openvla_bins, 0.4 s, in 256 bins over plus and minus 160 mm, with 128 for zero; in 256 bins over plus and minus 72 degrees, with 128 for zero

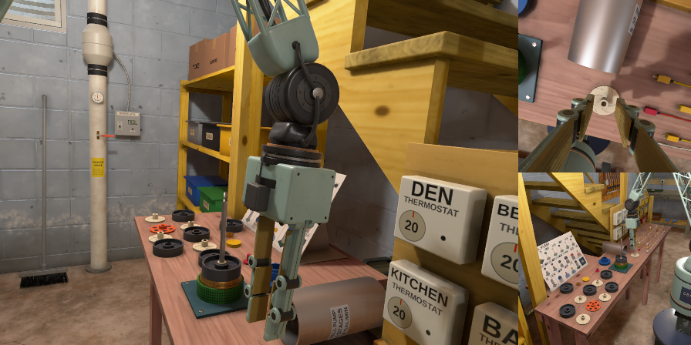R 12 222 513, -14 98 10, 54 17 -83, 39. Camera 386, 7 -99 -15

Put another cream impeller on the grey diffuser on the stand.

120 145 126 128 127 128 57
